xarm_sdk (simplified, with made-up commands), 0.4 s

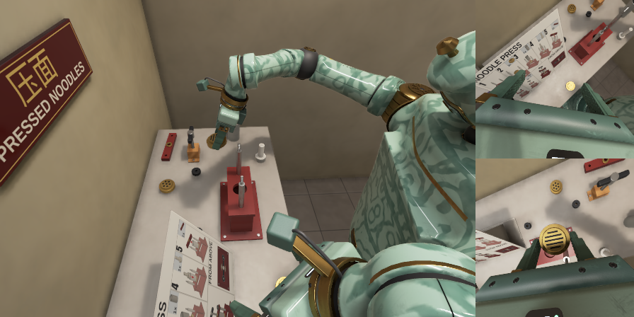R 577 -133 284, 33 8 -94, 16 -99 -3, 58. L 388 248 378, 44 -30 -85, -62 -78 -5, 110. Base. Camera 413 368 734, 14 -69 -71, -98 -21 0
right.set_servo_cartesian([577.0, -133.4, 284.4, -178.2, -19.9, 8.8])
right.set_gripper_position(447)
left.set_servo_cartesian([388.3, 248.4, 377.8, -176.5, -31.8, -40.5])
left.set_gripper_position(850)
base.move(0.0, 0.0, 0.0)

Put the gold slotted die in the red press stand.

right.set_servo_cartesian([559.4, -130.0, 294.4, -178.1, -20.2, 9.0])
right.set_gripper_position(371)
left.set_servo_cartesian([387.9, 248.3, 378.1, -176.5, -31.9, -40.5])
